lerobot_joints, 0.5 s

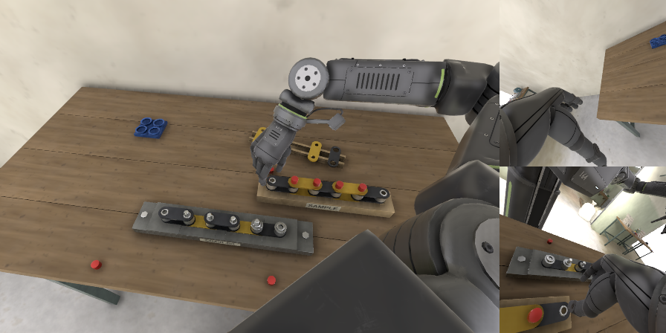R joints 100 81 -107 122 123 -68 -72, 349 -248 109, -1 1 -100, -23 97 1, 24, tips 13 14 104, 13 65 106, 5 37 62, -8 34 56, -18 33 49. L joints 144 81 -119 107 89 -78 26, 475 401 302, 0 0 -100, -100 0 0, 81, tips 13 10 103, 18 -89 104, 3 -90 105, -11 -90 102, -24 -88 86. Torso joints 679. Base. Head -33 51. Camera 116 -41 523, 52 -34 -78, -54 -84 0
{"right_j1.pos": 99.6, "right_j2.pos": 81.1, "right_j3.pos": -107.1, "right_j4.pos": 122.1, "right_j5.pos": 123.2, "right_j6.pos": -67.5, "right_j7.pos": -71.8, "right_grip.pos": 29, "right_thumb_x.pos": 12.7, "right_thumb_y.pos": 14.5, "right_thumb_z.pos": 104.4, "right_index_x.pos": 12.6, "right_index_y.pos": 64.9, "right_index_z.pos": 105.6, "right_middle_x.pos": 5.3, "right_middle_y.pos": 36.6, "right_middle_z.pos": 61.9, "right_ring_x.pos": -8.0, "right_ring_y.pos": 33.9, "right_ring_z.pos": 55.5, "right_little_x.pos": -17.8, "right_little_y.pos": 33.0, "right_little_z.pos": 48.6, "left_j1.pos": 143.9, "left_j2.pos": 81.4, "left_j3.pos": -119.0, "left_j4.pos": 107.4, "left_j5.pos": 88.8, "left_j6.pos": -77.5, "left_j7.pos": 25.5, "left_grip.pos": 100, "left_thumb_x.pos": 12.6, "left_thumb_y.pos": 10.4, "left_thumb_z.pos": 103.3, "left_index_x.pos": 17.7, "left_index_y.pos": -89.0, "left_index_z.pos": 104.3, "left_middle_x.pos": 3.4, "left_middle_y.pos": -89.5, "left_middle_z.pos": 105.2, "left_ring_x.pos": -10.5, "left_ring_y.pos": -90.1, "left_ring_z.pos": 102.1, "left_little_x.pos": -23.7, "left_little_y.pos": -87.9, "left_little_z.pos": 85.7, "t1.pos": 678.9, "forward.pos": 0.0, "left.pos": 0.0, "turn_left.pos": 0.0, "pan.pos": -32.9, "tilt.pos": 51.3}

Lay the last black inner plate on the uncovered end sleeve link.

{"right_j1.pos": 102.5, "right_j2.pos": 101.9, "right_j3.pos": -107.3, "right_j4.pos": 117.1, "right_j5.pos": 116.3, "right_j6.pos": -64.5, "right_j7.pos": -57.8, "right_grip.pos": 30, "right_thumb_x.pos": 12.8, "right_thumb_y.pos": 14.4, "right_thumb_z.pos": 104.5, "right_index_x.pos": 12.7, "right_index_y.pos": 65.3, "right_index_z.pos": 105.5, "right_middle_x.pos": 5.3, "right_middle_y.pos": 36.7, "right_middle_z.pos": 62.1, "right_ring_x.pos": -8.0, "right_ring_y.pos": 33.9, "right_ring_z.pos": 55.6, "right_little_x.pos": -18.2, "right_little_y.pos": 33.1, "right_little_z.pos": 48.8, "left_j1.pos": 144.0, "left_j2.pos": 81.1, "left_j3.pos": -118.9, "left_j4.pos": 107.2, "left_j5.pos": 88.9, "left_j6.pos": -77.6, "left_j7.pos": 25.5, "left_grip.pos": 100, "left_thumb_x.pos": 12.6, "left_thumb_y.pos": 10.4, "left_thumb_z.pos": 103.3, "left_index_x.pos": 17.7, "left_index_y.pos": -89.0, "left_index_z.pos": 104.3, "left_middle_x.pos": 3.4, "left_middle_y.pos": -89.5, "left_middle_z.pos": 105.2, "left_ring_x.pos": -10.5, "left_ring_y.pos": -90.1, "left_ring_z.pos": 102.1, "left_little_x.pos": -23.7, "left_little_y.pos": -87.9, "left_little_z.pos": 85.7, "t1.pos": 677.5, "forward.pos": -0.1, "left.pos": 0.1, "turn_left.pos": 0.0, "pan.pos": -32.8, "tilt.pos": 51.3}
